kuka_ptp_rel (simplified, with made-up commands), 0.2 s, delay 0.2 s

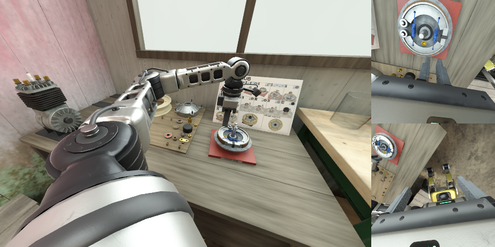R joints 162 -9 -133 52 -7 109 -135, 341 25 488, 0 0 -100, 0 -100 0, 110. L joints 91 66 -80 95 91 -100 -19, 448 365 158, 0 0 -100, -74 -67 0, 16. Torso joints 356. Base. Head 60 35. Camera 85 76 447, 42 71 -57, 86 -51 0

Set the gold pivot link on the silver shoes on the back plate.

L: PTP_REL {A1 -3.25, A2 7.62, A3 -0.80, A4 4.10, A5 -0.72, A6 4.16, A7 -3.95}
L: GRIP(37.0)
